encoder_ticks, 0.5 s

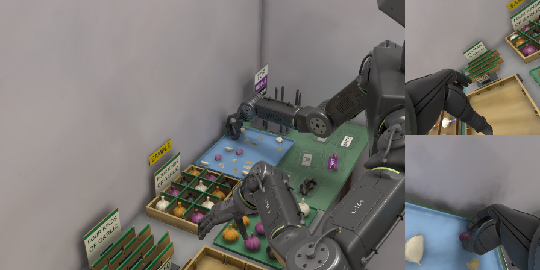R joints 25 21 24 54 -7 -48 23, 537 -558 20, 3 -3 -100, 66 -75 4, 23, tips 13 22 104, 20 57 105, 6 58 105, -9 34 55, -18 33 50. L joints 56 60 -78 133 30 -78 76, 437 181 198, 0 0 -100, -100 0 0, 81, tips 13 10 103, 18 -89 104, 3 -90 105, -11 -90 102, -24 -88 86. Torso joints 830. Base. Camera 264 1099 1033, 20 -83 -52, -98 -22 -3
2333,2293,2323,2657,1973,1503,2305,23,13,22,104,20,57,105,6,58,105,-9,34,55,-18,33,50,2683,2730,1163,3564,2389,1162,2915,81,13,10,103,18,-89,104,3,-90,105,-11,-90,102,-24,-88,86,830,0,0,2048

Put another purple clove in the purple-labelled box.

2338,2293,2320,2636,1964,1519,2312,0,13,29,105,20,46,106,6,48,105,-9,34,55,-17,33,50,2684,2729,1163,3562,2390,1161,2914,81,13,10,103,18,-89,104,3,-90,105,-11,-90,102,-24,-88,86,830,0,0,2048
